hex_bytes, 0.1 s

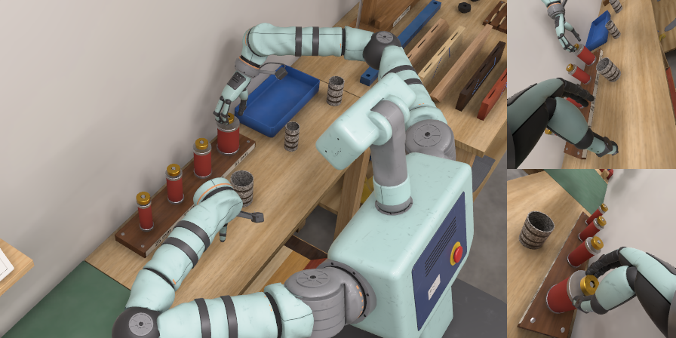R -18 1216 1341, 0 100 -1, -75 -1 -66, 38, tips 14 17 104, 18 65 105, 5 70 107. L -36 1187 976, 0 100 0, 10 0 -100, 69, tips 12 2 104, 18 -80 106, 3 -80 106. Base. Camera 1350, 2 72 69, 100 -3 0

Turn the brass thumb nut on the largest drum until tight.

78C8498048008008009538008008008008008008017E97F37FA7FD804800800800240800800800800800800800800800800800800
